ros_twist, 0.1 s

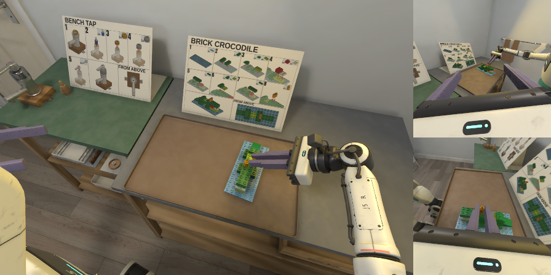R 581 -151 113, -3 82 -57, 100 4 0, 14. L 288 335 265, 66 -75 -7, -71 -65 29, 128. Base. Camera 206 -178 692, 54 27 -80, 44 -90 -1

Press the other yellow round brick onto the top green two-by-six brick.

right_twist: {linear: {x: 0.000, y: -0.005, z: -0.013}, angular: {x: 0.00, y: 0.00, z: 0.00}}
right_gripper: {position: 0.000}
left_twist: {linear: {x: 0.000, y: 0.000, z: 0.000}, angular: {x: 0.00, y: 0.00, z: 0.00}}
left_gripper: {position: 0.128}
cmd_vel: {linear: {x: 0.000, y: 0.000}, angular: {z: 0.00}}
